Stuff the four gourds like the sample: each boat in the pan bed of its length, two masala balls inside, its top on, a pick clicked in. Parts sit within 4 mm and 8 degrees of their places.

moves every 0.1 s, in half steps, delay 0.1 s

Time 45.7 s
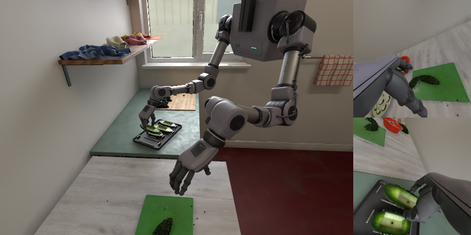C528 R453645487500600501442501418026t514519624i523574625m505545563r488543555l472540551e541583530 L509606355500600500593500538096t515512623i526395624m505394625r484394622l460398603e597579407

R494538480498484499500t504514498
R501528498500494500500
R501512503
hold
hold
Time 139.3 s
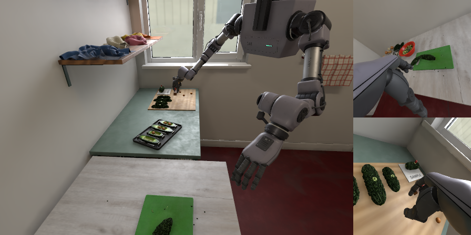C528 R497642656500600500459500591020t515522624i523571625m505543574r489540566l473538559e572545646 L556606360500600500586500551096t515512623i526395624m505394625r484394622l460398603e634579425

R531502629500524500500
R532506627500524500500
R528514615502522501500
R523522593503520499500
R516532561501514498500
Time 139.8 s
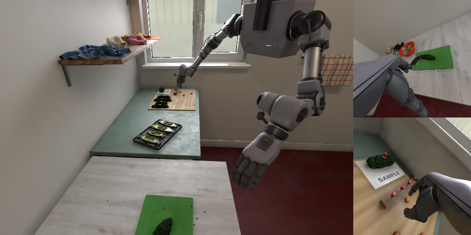C528 R504645687500600500479500598020t515522624i523571625m505543574r489540566l473538559e572544646 L556606360500600500586500551096t515512623i526395624m505394625r484394622l460398603e634579425

R509536527500508500500
R504526505
R501512498
R498502499503500499500
hold
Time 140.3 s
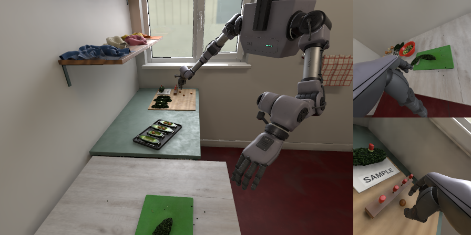C528 R505650690500600500483500598020t515522624i523571625m505543574r489540566l473538559e573553642 L556606360500600500586500551096t515512623i526395624m505394625r484394622l460398603e634579425

hold
hold
R500500500
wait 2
R497510505t500501500i500499500
R495522509t500506499i499495499m500500499r500500499l500500499
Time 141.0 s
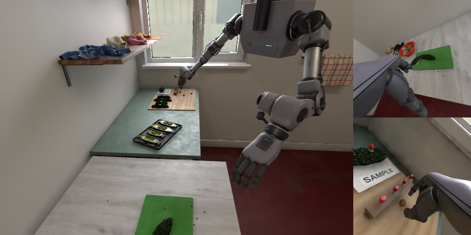C528 R505650691500600500483500598020t515522624i523571625m505543574r489540566l473538559e572554641 L556606360500600500586500551096t515512623i526395624m505394625r484394622l460398603e634579425

R496532507t500501500i500499500m500501500r500500501l500499500
R498534503t501504499i500496499m500500499r500500499l500500499
R499530502t500498501i500502501m500500501r500500501l500500501
R500522500
R500514500
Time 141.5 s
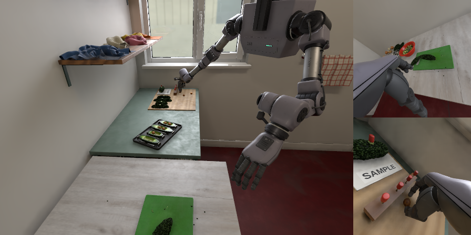C528 R505658691500600500483500598017t515524624i522569626m505543574r489540566l473538560e569564632 L556606360500600500586500551096t515512623i526395624m505394625r484394622l460398603e634579425

hold
hold
hold
Rt500503500i500497500
Rt500506500i499494500
Rt500506500i499494500
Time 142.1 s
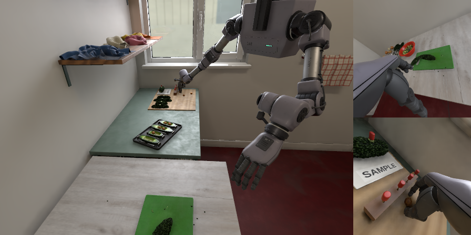C528 R505659691500600500483500598016t515525625i522568626m505543575r489540566l473538560e568565631 L556606360500600500586500551096t515512623i526395624m505394625r484394622l460398603e634579425

Rt500505500i499493500
Rt500505500i499493500
Rt500505500i500495500
Rt501504499i500495498m500500499r500500499l500500499
Rt501508497i499491496m500500497r500500497l500500498
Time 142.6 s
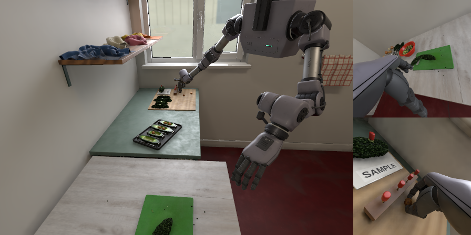C528 R505659692500600500483500598007t515530625i522561627m505543575r489540566l473538560e568565631 L556606360500600500586500551096t515512623i526395624m505394625r484394622l460398603e634579425

R500498500t501512496i499488495l500500497
R499480502m500500497r500500497
R498460499t502513496i499489496m500500497r500500497l500500498
R494440480500494500500m500500497r500500497l500500498
R490432452500488500500t503512497m500500497r500500497l500500498
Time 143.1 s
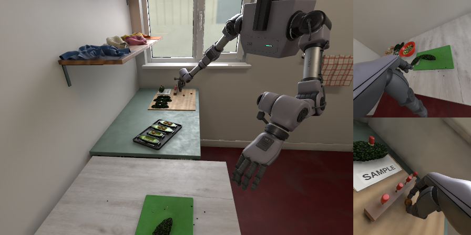C528 R504653691500600501482499598005t513532624i522560625m505543570r489540562l473538556e572556639 L556606360500600500586500551096t515512623i526395624m505394625r484394622l460398603e634579425

R485444413498484499500
R480464387497482498500i499488496m500500497r500501497l500501498
R475480368498480499500
R474488365498478499500t504512497m500500497r500501498l500501498
R473496367498478499500
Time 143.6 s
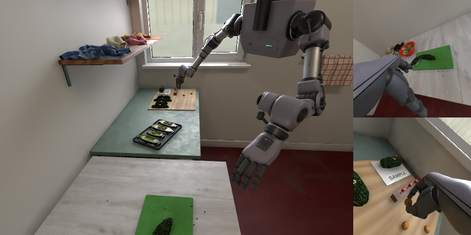C528 R499642665500600501467499594005t514532624i522560626m505544566r488541558l473539553e571542647 L556606360500600500586500551096t515512623i526395624m505394625r484394622l460398603e634579425

R474500370498480499500m500501498r500501499l500501498
R474502370497480501500
R474500370497480501500
R472500368500478500500
R472500368500480500500
